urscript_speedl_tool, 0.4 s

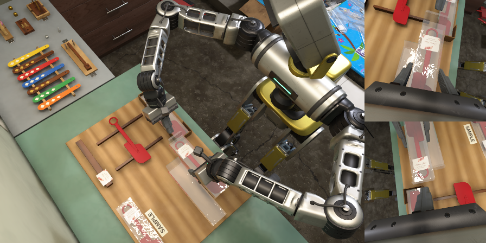R -6 953 466, 34 85 -40, -77 0 -64, 0. L 99 973 338, -32 87 38, 77 0 64, 61. Base. Camera 1065, 4 88 46, 100 -4 0

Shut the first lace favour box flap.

speedl(in_tool([0.107, -0.001, 0.020, -0.01, -0.41, 0.00]), a=5) # right
rq_move(255) # right
speedl(in_tool([0.000, 0.000, 0.000, 0.00, 0.00, 0.00]), a=5) # left
rq_move(124) # left
set_base([0.000, 0.000, 0.000])
